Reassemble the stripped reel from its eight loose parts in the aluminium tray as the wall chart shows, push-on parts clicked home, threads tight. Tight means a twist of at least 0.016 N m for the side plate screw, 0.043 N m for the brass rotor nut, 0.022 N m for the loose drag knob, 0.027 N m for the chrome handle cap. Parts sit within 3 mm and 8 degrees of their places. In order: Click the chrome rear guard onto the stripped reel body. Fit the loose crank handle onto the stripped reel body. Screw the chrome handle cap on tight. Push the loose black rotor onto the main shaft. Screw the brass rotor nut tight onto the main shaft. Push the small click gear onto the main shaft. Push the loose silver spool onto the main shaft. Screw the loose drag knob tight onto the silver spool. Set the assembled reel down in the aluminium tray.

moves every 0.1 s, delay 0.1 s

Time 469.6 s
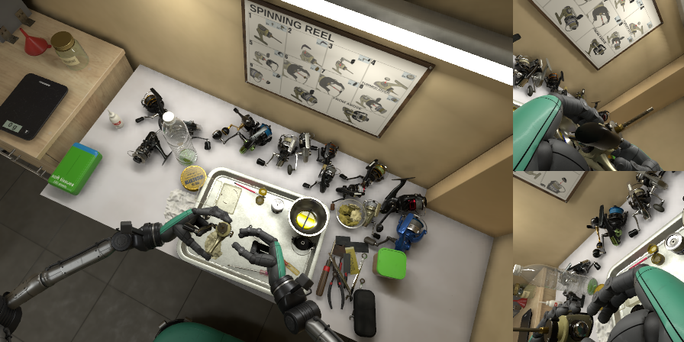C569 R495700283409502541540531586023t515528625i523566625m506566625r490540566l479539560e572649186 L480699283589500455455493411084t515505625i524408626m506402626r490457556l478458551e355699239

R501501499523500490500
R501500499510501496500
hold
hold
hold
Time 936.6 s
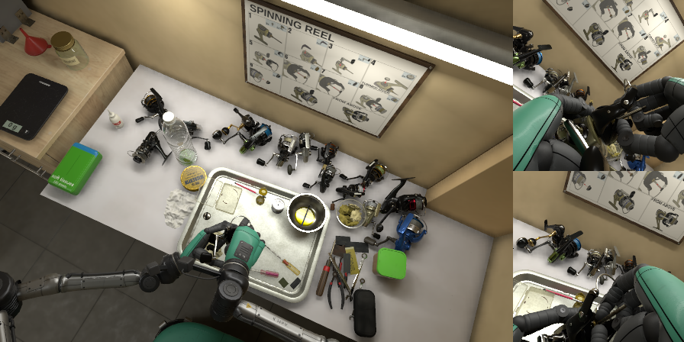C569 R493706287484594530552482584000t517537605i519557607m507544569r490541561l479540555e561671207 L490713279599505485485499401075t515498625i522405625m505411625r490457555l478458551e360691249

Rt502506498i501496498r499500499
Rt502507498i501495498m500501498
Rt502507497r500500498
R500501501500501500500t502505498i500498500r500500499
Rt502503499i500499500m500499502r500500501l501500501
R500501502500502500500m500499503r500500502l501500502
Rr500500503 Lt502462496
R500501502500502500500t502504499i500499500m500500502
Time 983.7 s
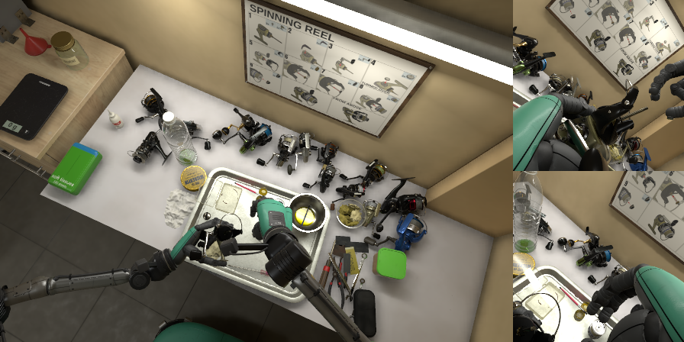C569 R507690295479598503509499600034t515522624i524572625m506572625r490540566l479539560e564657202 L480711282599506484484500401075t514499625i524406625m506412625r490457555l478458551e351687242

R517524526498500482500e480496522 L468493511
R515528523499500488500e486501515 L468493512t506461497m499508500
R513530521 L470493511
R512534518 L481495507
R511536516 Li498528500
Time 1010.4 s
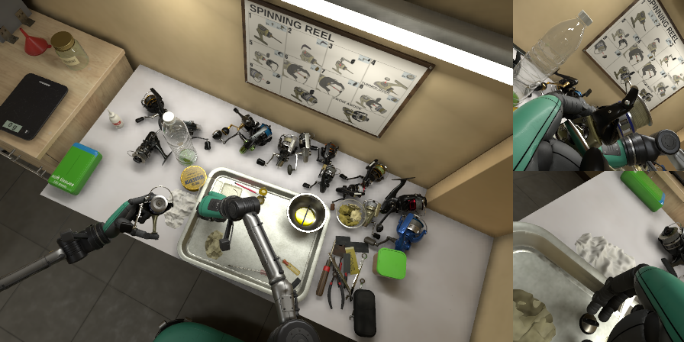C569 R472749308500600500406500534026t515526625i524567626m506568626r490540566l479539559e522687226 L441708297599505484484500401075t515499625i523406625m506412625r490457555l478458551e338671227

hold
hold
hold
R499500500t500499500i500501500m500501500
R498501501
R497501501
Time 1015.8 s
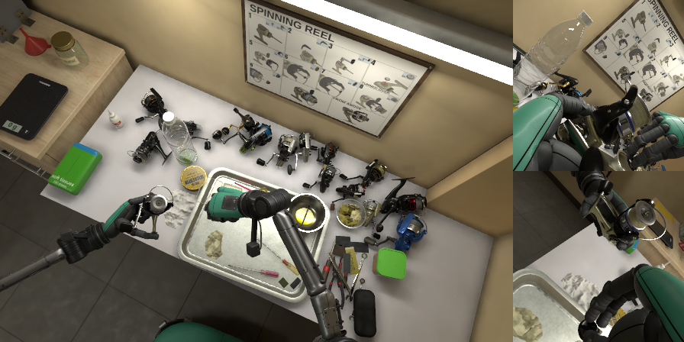C569 R485708299487599503403487520007t515536623i523557624m506560625r490543556l478541551e546676219 L441708296599505484484500401075t515499625i523406625m506412625r490457555l478458551e338672227

R524465482501492507500 L540503485
R524466481501492507500e517493489 L542503485
R524467481501492507500e516493489 L541503484
R523467481501492507500e514493490 L540504484e514519517
R520471483501492507500 L540503484
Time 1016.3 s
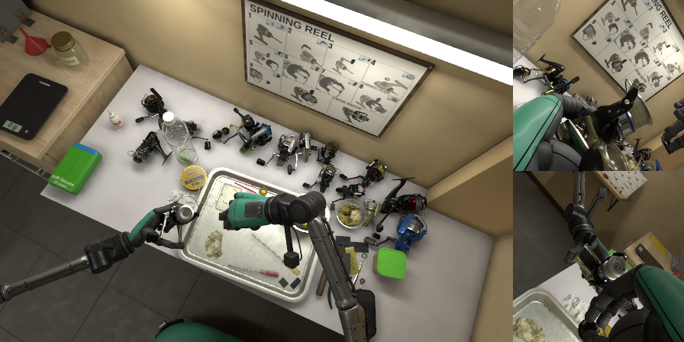C569 R496691290475597504403475507007t515536623i523557624m506560625r490543556l478541551e555673213 L461710289599505484484500401075t515499625i523406625m506412625r490457555l478458551e343681235

R517477486501493507500 L541503485
R510488490500495504500 L541504484
R504497494 L540503485
R497505498500499500500 L540503485
R494510500 L538503486
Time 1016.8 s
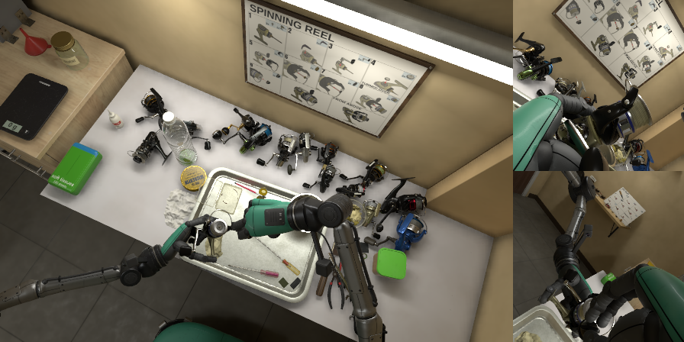C569 R502683284468595503405468498007t515536623i523557624m506560625r490543556l478541551e557673211 L481712281599505484484500401075t515499625i523406625m506412625r490457555l478458551e354691244

R492513501 L525503490
R493512501
R495508500
hold
hold
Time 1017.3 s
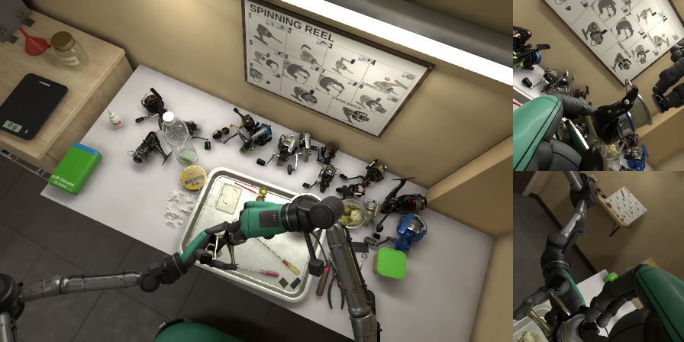C569 R499689285468595503405468498007t515536623i523557624m506560625r490543556l478541551e556676211 L490713278599505484484500401075t515499625i523406625m506412625r490457555l478458551e359694247

R500499500
hold
R499500500500500501500
R498500500499499503500
R497502500499499503500
R497504500
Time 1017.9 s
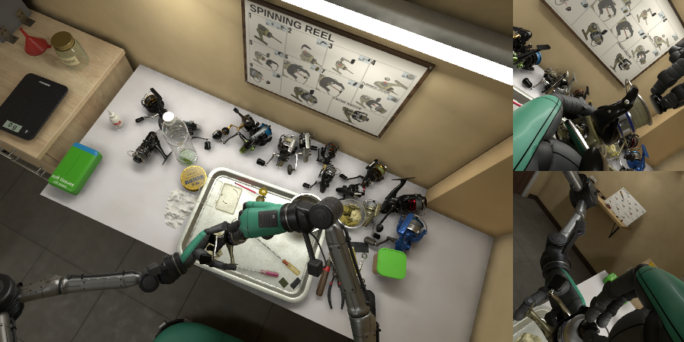C569 R498689285465594503406465498007t515536623i523557624m506560625r490543556l478541551e556676212 L490713278599505484484500401075t515499625i523406625m506412625r490457555l478458551e359694247

R498505500
hold
hold
hold
R499500500
R499501500
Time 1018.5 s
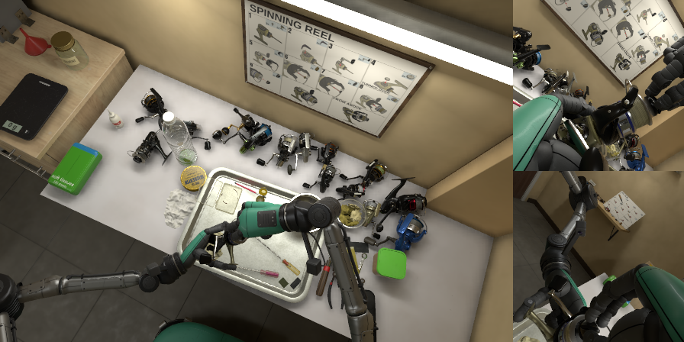C569 R498690285465594502406465498007t515536623i523557624m506560625r490543556l478541551e556677212 L490713278599505484484500401075t515499625i523406625m506412625r490457555l478458551e359694247

R498502500 Lt504461497i498529500m499508500
R499502499
R499501499500500501500
hold
hold
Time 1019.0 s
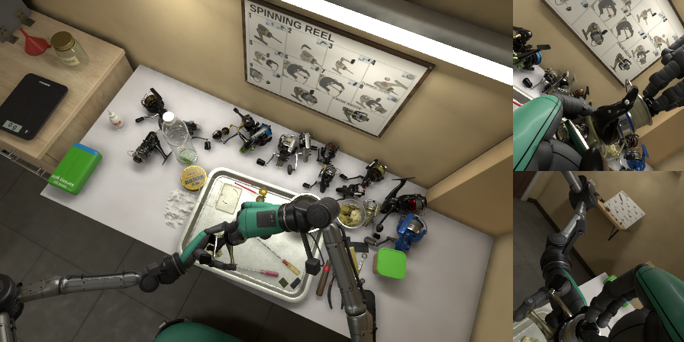C569 R497691285464593502407464498007t515536623i523557624m506560624r490543556l478541551e556678211 L490713278599505484484500401075t515499625i524406625m506412625r490457555l478458551e359694247

R499500500494515501500e511500489
R499500500488529502500
R500500499485537503500
R500501498486538504500
R499501499486538504500e523492473
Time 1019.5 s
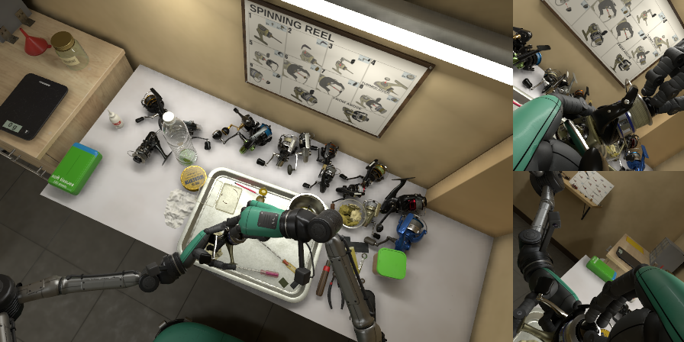C569 R497691285463593501414465538007t515536623i523557624m506560624r490543556l478541551e564678202 L490713278599505484484500401075t515499625i524406625m506412625r490457555l478458551e359694247

R499500500486537503500
R499500499486536503500
R499500499486536503500
R499500498487535503500
R499500499487534503500
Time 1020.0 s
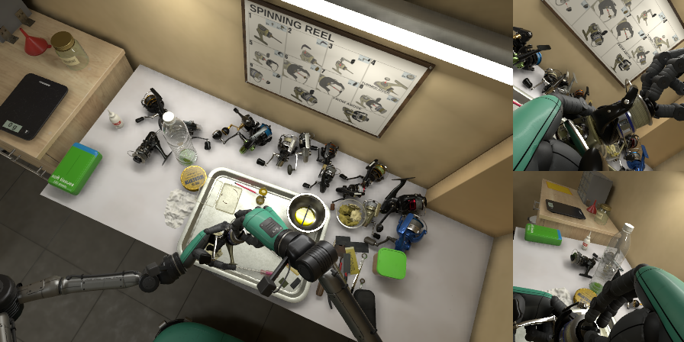C569 R497691286460591503457478587007t514536623i523557624m506560624r490543556l478541551e571670193 L489713278599505484484500401075t515499625i524406625m506412625r490457555l478458551e359694247

R499500499487534503500e501480499
R499501499487534503500
R499501499487533502500
R498500499487533502500
R498500499487533502500
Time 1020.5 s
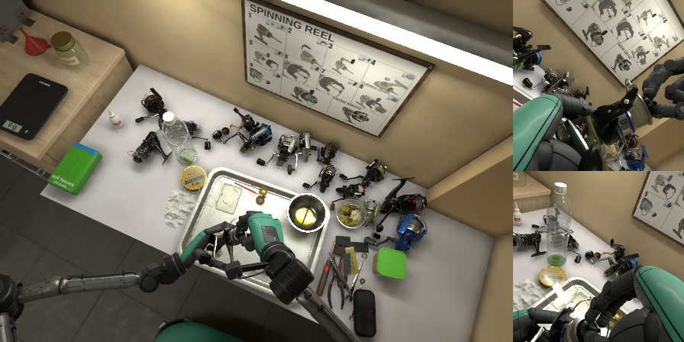C569 R497691285457590507513499599007t514536623i523557624m506560624r490543556l478541551e570662195 L489713278599505484484500401075t515499625i524406625m506412625r490457555l478458551e359694247

R498500499487533502500e485484519
R498500499487533502500 Li498530499
R498500499487534501500
R498500499487535502500e477485523
R498500499486535502500 Li497528499
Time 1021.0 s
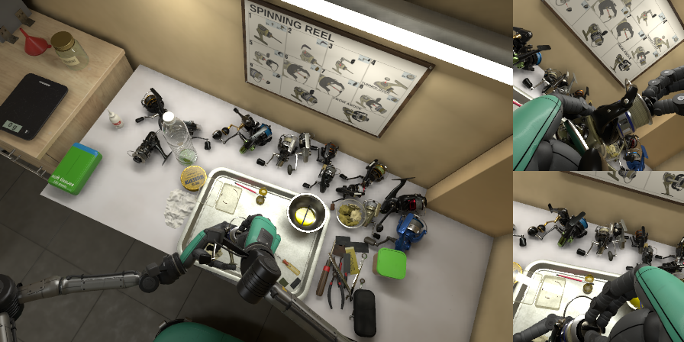C569 R497691285458590511564521574007t514536623i523557624m506561625r490543556l478541551e562655205 L489713278599505485485500401075t515499625i524406625m506412625r490457554l478458551e359694247

R498500499486535502500
R498501499486536502500 Li498527500
R498500500486537502500e471492522
R498500500486535502500e472489518
R498500499491523502500 Li498529499
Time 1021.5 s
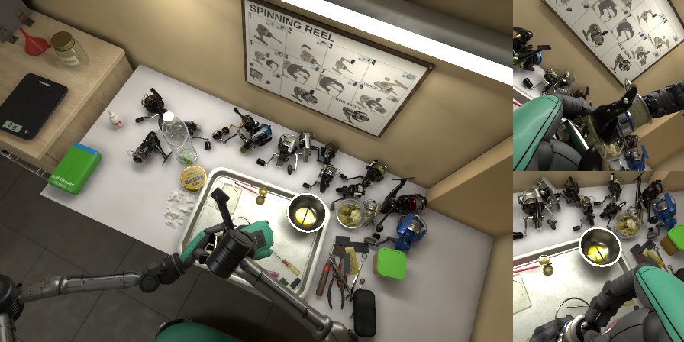C569 R497691285461591513592536518007t515537623i523558624m506561625r490543556l478541551e549650215 L490713278599505485485500401075t516499625i524406625m506412625r491457554l478458551e359694247

R498499499496510501500
hold
Li498527500
L501499499
Rt501505498i500498499
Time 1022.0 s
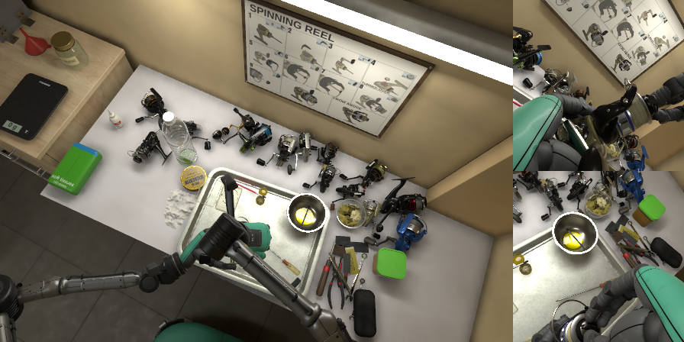C569 R496691285462592513592538502007t515537623i523558624m506561625r490543556l478541551e547649216 L489713278599505485485500401075t516499625i523406625m506412625r491457554l478458551e359694247

Rt501500500i500502501m500499500r500499502l500500502 Li498529499
R500499499t500494501i500506501m500503500r500498507l500499503
Rt500492501i500507501m500505500r500498506l501498507 Lt502461496i498528499
R501496499499500500500t500492501i500508500m500504500l501498506e498495500 Li498527500
R503491499r500500502e500491497
R504489499504488499500i500501500r500500502e509486489
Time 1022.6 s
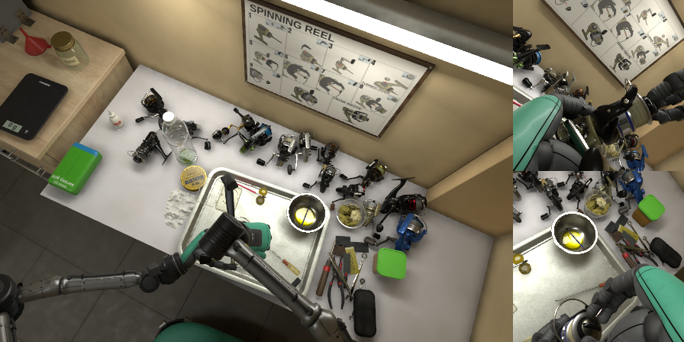C569 R497689285462592513592538502022t515529624i523566625m506565625r490540563l479539558e547647216 L490713278599505484484500401075t516499625i523406625m506412625r490457554l478458551e359694247

R504495500512468497500r500500502l500500501e524491480 Li498530499
R502498500518452497500r500500502e535506473
R501500499520447497500r500500502
R501499500520447497500 Li498528499
R500499500520448496500
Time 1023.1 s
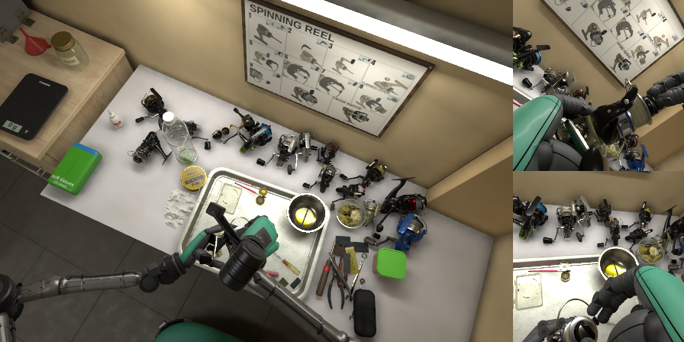C569 R498688285459591509566522572022t515528624i523566625m506566625r490540566l478539559e562651203 L490713278599505484484500401075t515499625i523406625m506412625r490457554l478458551e359694247

R500500500520449497500
R500500500520450497500e522523474
R500499501519452498500
R500499501519453498500
R500499501518454498500
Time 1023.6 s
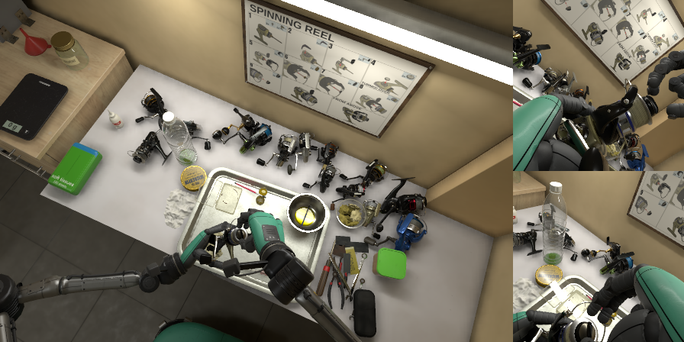C569 R498688285459591504488490599022t515528624i523566625m506566625r490540566l478539559e571662193 L490713278599506484484500401075t515499625i523406625m506412625r490457554l478458551e359694247

R500499501518454498500e497532506
R499499501518454498500e489538516
R499500501519452497500
R499500500519450497500
R499499500517456497500
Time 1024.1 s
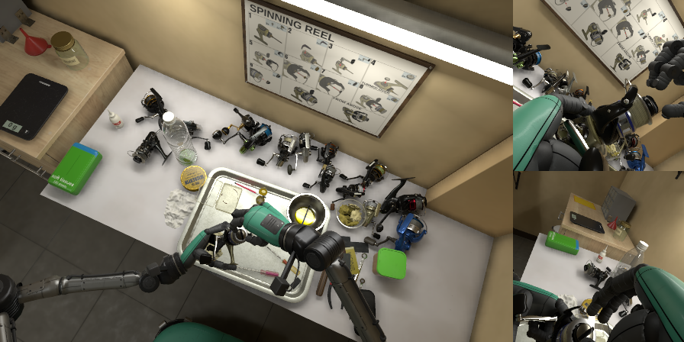C569 R498688285462593501421467552022t515528624i523566625m506566625r490540566l478539559e565677201 L490713278599505484484500401075t515499625i523406625m506412625r490457554l478458551e359694247

R499500500514464498500
R499500499512470498500
R499500499511472498500
R498502500507481498500
R498505500
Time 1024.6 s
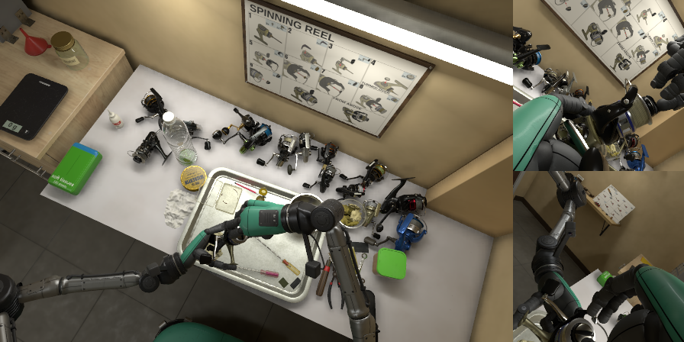C569 R498689285464593502407464499022t515528624i523566625m506566625r490540566l478539559e555678212 L490713278599505484484500401075t515499625i523406625m506412625r490457554l478458551e359694247

R497507500e500499500
R498506500t500502500i500499500m500498500
R498504500t500504500i500496500m500496500
Rt500504500m500496500
Rt500504500i500496500m500496500
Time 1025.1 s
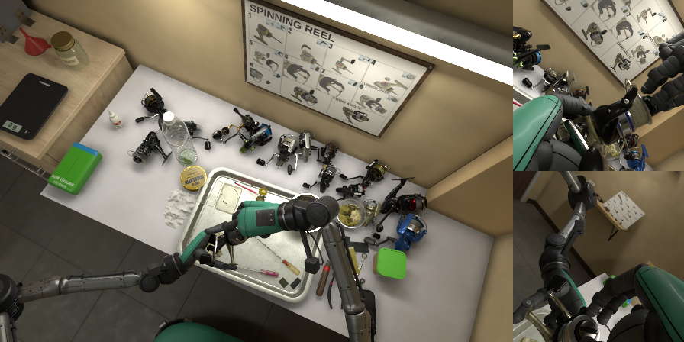C569 R497691285465594501406465498017t515530624i523563625m506562625r490540566l478539559e555678212 L490713278599505484484500401075t515499625i524406625m506412625r490457554l478458551e359694247

Rt500504500i500496500m500496500
Rt500505500i500496500m500496500
Rt500505500i500495500m500495500
Rt500506500i500495500m500495500
Rt500506500i500495500m500501500
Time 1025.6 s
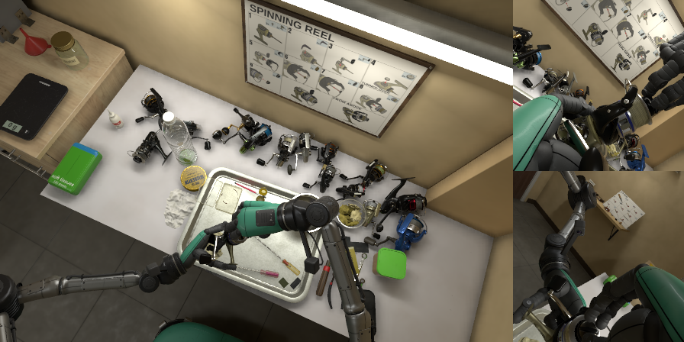C569 R497691285465594501406465498007t515534625i524556625m507557626r490540566l478539559e555678212 L490714278599505484484500401075t515499625i523406625m506412625r490457554l478458551e359694247

Rt500501499i500495500
Rt500504499i500499500m500497499
Rt501509497i499498498m500494498r500500499l501500499
Rt501514496i499496498m499492498r500500497l501500497
Rt502516495i499495498m499492497
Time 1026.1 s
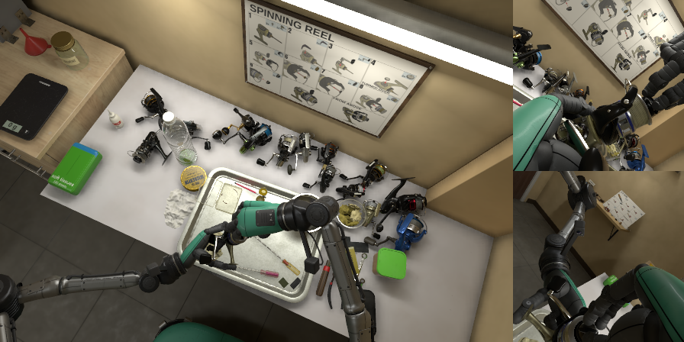C569 R497691285465594501406465498006t515535625i524554625m507558626r490540565l479539558e555677212 L490713278599505484484500401075t515499625i523406625m506412625r490457554l478458551e359694247

Rr500500497
Rr500500497l501500498
Rl501500498
Rr500500497l500500498
Rl500500498
Rr500501497l500500498
hold
Rr500501498l500501498
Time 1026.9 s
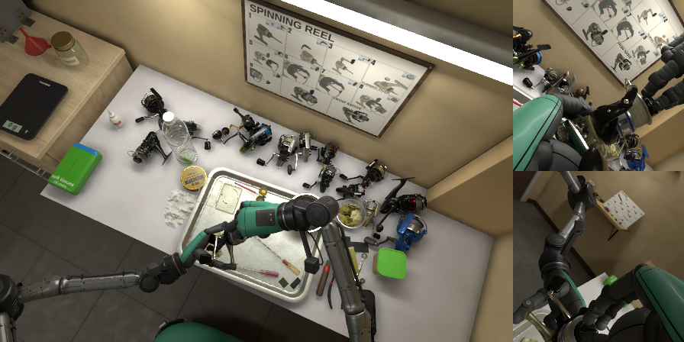C569 R497691285465594501406465498005t515535625i524554625m506557626r490541558l479540553e555677212 L490713278599505484484500401075t515499625i523406625m506412625r490457554l478458551e359694247

hold
hold
R500501499494517501500r500501499l500501499
R501501499487535503500
R502501498483545504500
R501501498483545504500r499501499l500501500e529494467
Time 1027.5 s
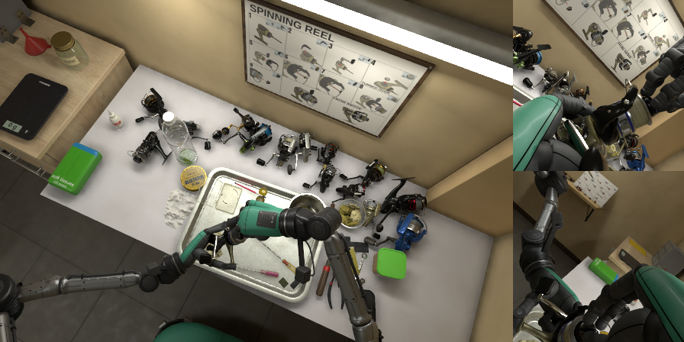C569 R497691285463593501414465537005t514535625i524554625m506558626r490542556l478541551e562679204 L490713278599505484484500401075t515499625i523406625m506412625r490457554l478458551e359694247

R500501499483545504500
R499501499483544504500 Li498529499
R499501499484543504500
R499501498484542503500
R499501498484541503500
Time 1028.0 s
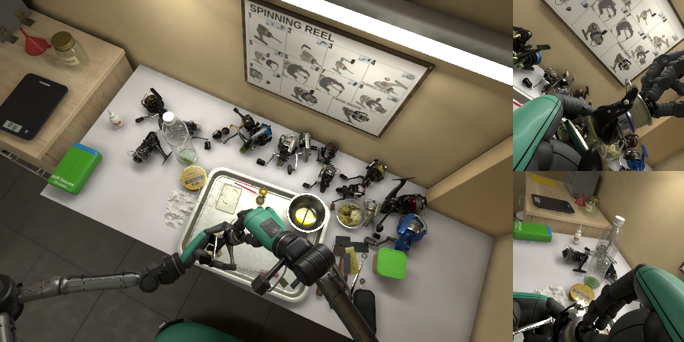C569 R497691286459591504467481593005t514536625i524554625m506558626r489543556l478542551e571671193 L490713278599505484484500401075t514499625i524406625m506412625r490457554l478458551e359694247

R499501498484540503500
R498501498485540503500e494480509
R498501498485540503500
R498501498485540502500
R498502498484540502500
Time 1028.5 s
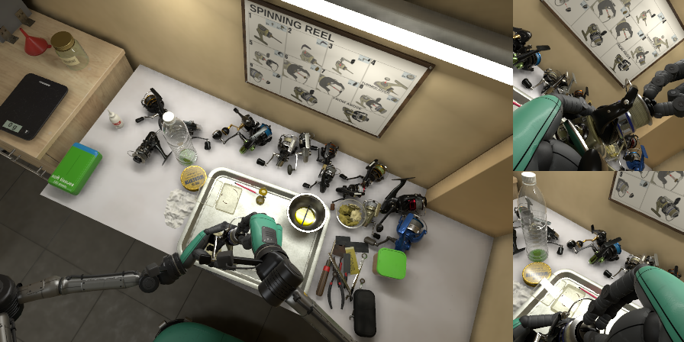C569 R498691285458590508534508594005t514536625i524554625m506558627r489543556l478542551e568662198 L489713278599505484484500401075t514499625i524406625m506412625r490457554l478458551e359694247

R498501499484541502500e477483527
R498501499484541503500
R498501499484542503500e472485527
R497501498483543503500
R497500499483544502500e466487526 Lt504461497i498528500
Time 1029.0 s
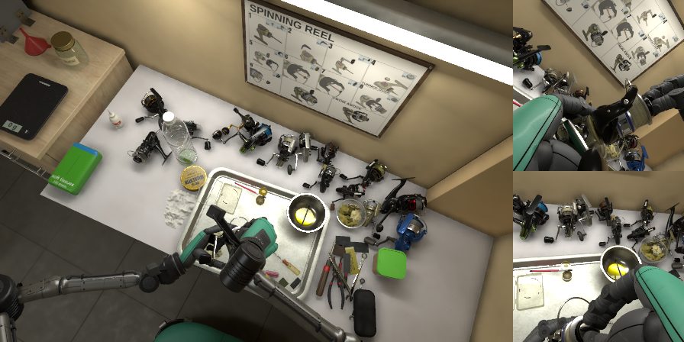C569 R497691285460591512584532543005t514536625i524554625m506558627r489543556l478542551e556655211 L489713278599505485485500401075t515499625i524406625m506412625r490457554l478458551e359694247

R497500499484541502500e467482521
R498500499489527502500
R498501499495512501500 Li498530499
hold
hold
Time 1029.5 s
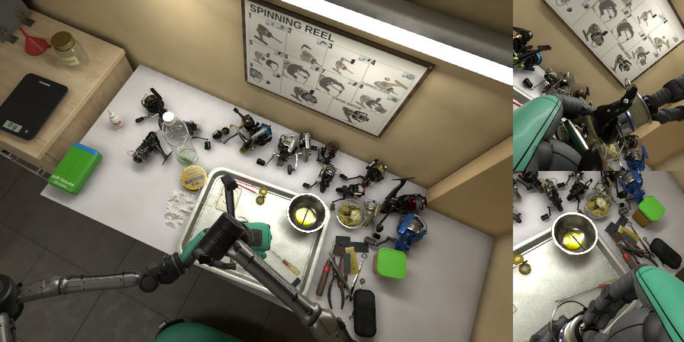C569 R497691285462592513593538502005t514536625i524555626m506559627r489543556l478542551e547650216 L489713278599505485485500401075t515499625i524406625m506412625r490457554l478458551e359694247

Li498529499
Rt502513496i498495498m500492496r500500501e500497499
Rt501505498i499501499m500497497r500500502l500500502
R499500499t501496499i500507500m500503498r500498505l501497505e499491498
Rt500493500i500509500m500505499r500498508l501497507e499492498 Li498527500
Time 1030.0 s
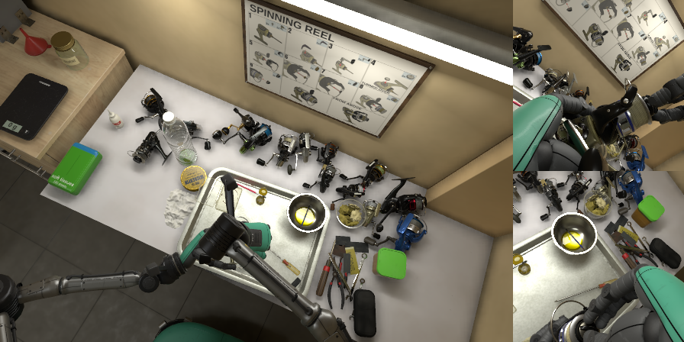C569 R497691285462592513593538502007t515537624i524557625m506560626r490542558l478541553e547649216 L489713278599505485485500401075t515499625i524406625m506412625r490457554l478458551e359694247

R501496499t500491500i500509500m500505499l501498506
R503492499t500492501i500507500r500500504
R504491500504489499500t500496500i500502500m500501500r500500502 Li498530499
R503494501512468498500t501500500i500499500e523497482
R501498500518452497500t500501500e535508474
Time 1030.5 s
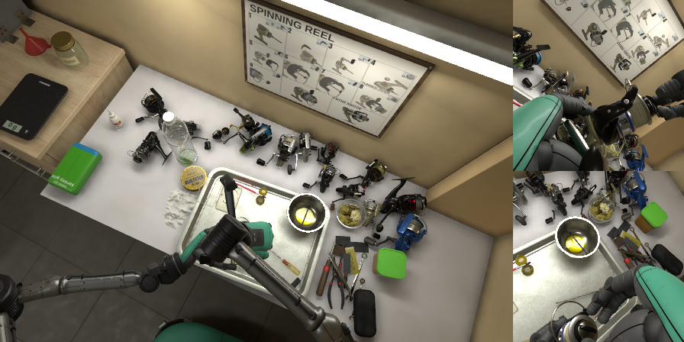C569 R497688285461591512591536522022t515528624i524566625m506565625r490540565l479539559e551646212 L490713278599505484484500401075t515499625i523406625m506412625r490457554l478458551e359694247

R501499499520447496500
R501499499520447496500t500501500 Lt503461496i498529499
R500499500520448497500
R500499500520449497500
R500499500520450497500e522522473
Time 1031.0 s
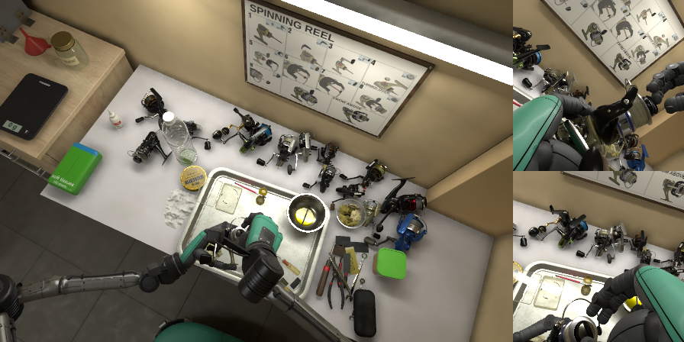C569 R498688285459591507537509592020t515529624i524564625m506565625r490540566l479539559e567657198 L490713278599505484484500401075t515499625i523406625m506412625r490457554l478458551e359694247

R500500500519451497500
R500499501518453498500 Li498528499
R500500501518454498500
R499499502518454498500e497532506
R499499501518454498500e490538515
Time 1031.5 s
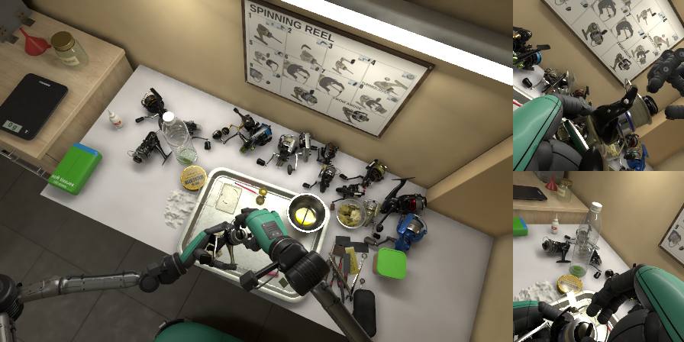C569 R498688285461592503458479588020t515529624i524564625m506564625r490540566l479539559e571668194 L490713278599505484484500401075t515499625i523406625m506412625r490457554l478458551e359694247

R499499501519452497500
R500500500519450497500
R499499500517455497500
R499500499514464498500
R499500499512470498500
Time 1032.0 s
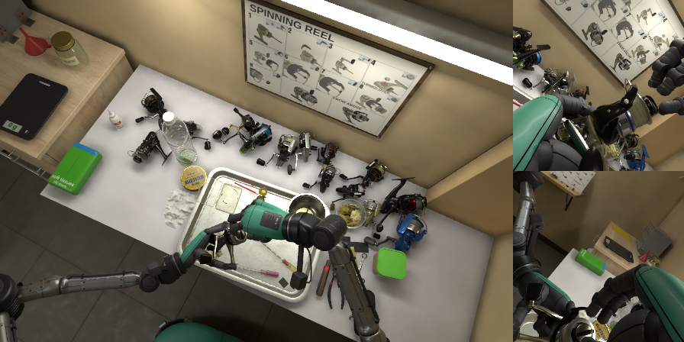C569 R498688285463593502410464526020t515529624i524564625m506564625r490540566l479539559e561678206 L490713278599505484484500401075t515499625i523406625m506412625r490457554l478458551e359694247

R499500499510473498500
R498502500507481498500
R497504500
R497506500e499498501
R498506500t500502500i500498500m500498500
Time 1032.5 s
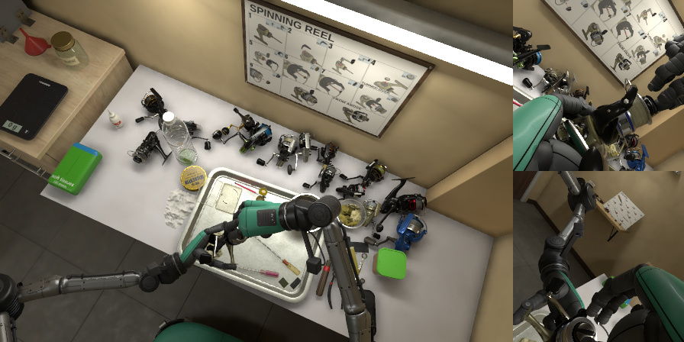C569 R497690285465594502406465498020t515529624i524564625m506564625r490540566l479539559e555678212 L490713278599505484484500401075t515499625i523406625m506412625r490457554l478458551e359694247

R499504500t500505500i500496500m500495500
Ri500496500
Rt500505500i500495500m500495500
Rt500505500i500495500m500495500
Rt500505500i500495500m500495500
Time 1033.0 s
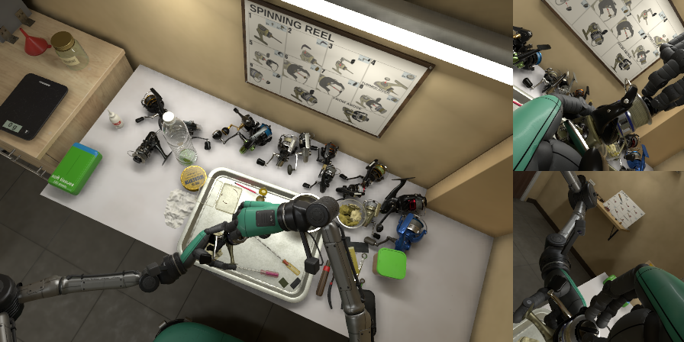C569 R497691285465594502406465498008t515535625i524558625m506558625r490540566l479539559e555678212 L490713278599505484484500401075t515499625i523406625m506412625r490457554l478458551e359694247

Rt500503500i500495500m500499500
Rt500500499i500495500m500500499
Ri500495500
Rt500507498i499499499m500495498
Rt501513497i499498498m499493498r500500497l500500498
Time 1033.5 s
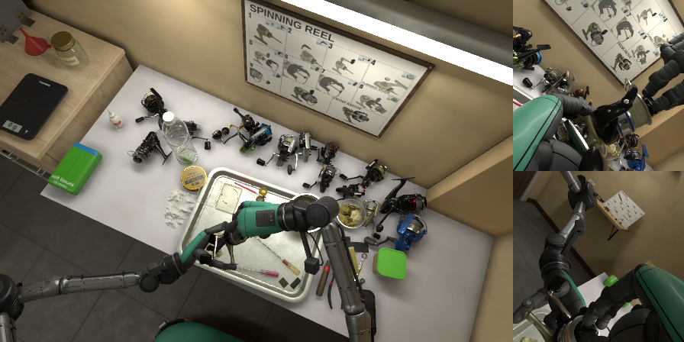C569 R497691285465594502406465498006t515534624i524553626m507558625r490540566l479539559e555678212 L490713278599505484484500401075t515499625i523406625m506412625r490457554l478458551e359694247

Rt501516495i498496497m499492497l501500497
Rt501516495
Rr500500497l501501497
hold
Rr500500497l500500498
Rr500501497l500500498
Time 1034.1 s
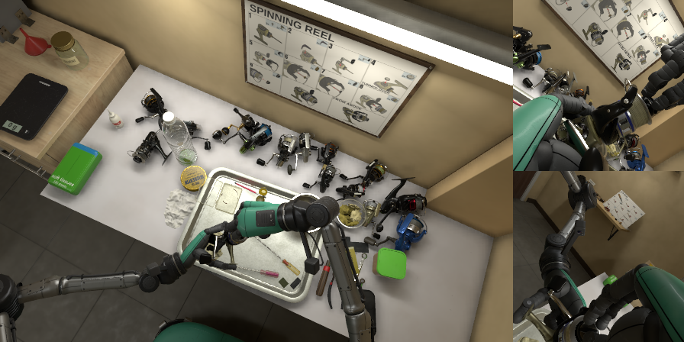C569 R497691285465594502406465498006t514535625i523554625m506558626r490540560l479540554e555678212 L490713278599505484484500401075t515499625i523406625m506412625r490457554l478458551e359694247

hold
R499500500499502500500
R500500500494516501500r500501498l500501498
R500501500488532502500
R501501499484542504500
R501500498483545504500r500501499l500501499e529495467
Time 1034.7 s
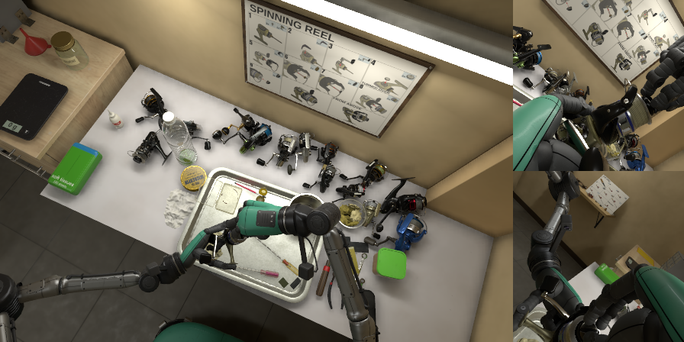C569 R497691286464593501411465528005t514535625i523554625m506558626r490542557l478541551e562680205 L490714278599505484484500401075t516498625i523406625m506412625r490457554l478458551e359694247

R500500498483545504500
R500500499484544504500
R499501499484543504500
R499500499484542504500
R499500498484541503500
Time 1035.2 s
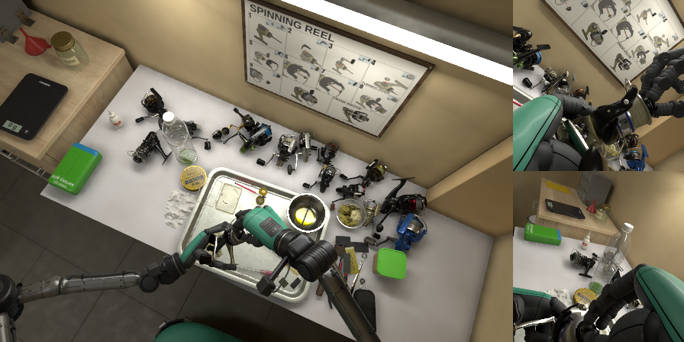C569 R497691286460591503459479589005t513536625i523554625m506558626r490542556l478542551e571672194 L490713278599505484484500401075t515499625i523406625m506412625r490457554l478458551e359694247

R499500498485541503500e500477501 Li498529499m500509499
R499501498485540503500
R498501498485540503500
R498501499484540502500
R498501499484540502500
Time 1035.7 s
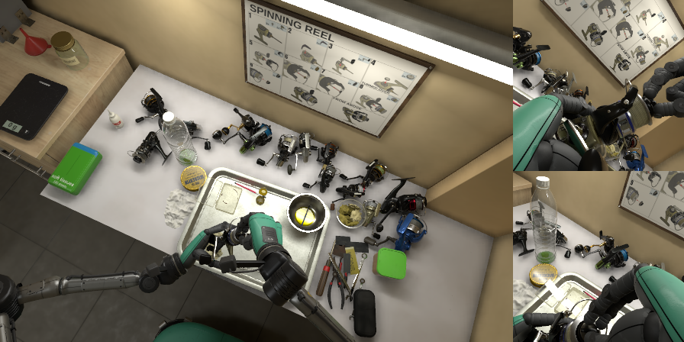C569 R497691285458590508527504596005t513536625i523555625m506559626r490542556l478542551e568663198 L490713278599505484484500401074t515499625i524406625m506412625r490457554l478458551e359694247

R498501499484540502500e478482526
R498500498484541502500
R498500498484542502500
R498500498484543503500e469487527
R497500499483544503500e467485525
